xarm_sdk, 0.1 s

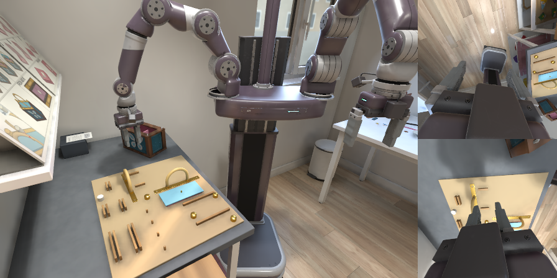R 138 -551 167, -1 0 -100, -62 79 1, 35. L 426 163 325, 0 0 -100, 0 -100 0, 94. Base. Camera 923 -259 578, -89 2 -45, 1 100 1
right.set_servo_cartesian([138.1, -550.9, 166.8, 179.5, -0.5, -142.0])
right.set_gripper_position(317)
left.set_servo_cartesian([426.1, 163.4, 324.8, -179.9, 0.0, 0.0])
left.set_gripper_position(850)
base.move(0.0, 0.0, 0.0)

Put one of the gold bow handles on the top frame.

right.set_servo_cartesian([201.9, -551.3, 160.5, 179.9, -0.4, -146.5])
left.set_servo_cartesian([426.5, 163.1, 324.7, -180.0, 0.1, 0.0])
base.move(0.0, 0.1, 0.0)
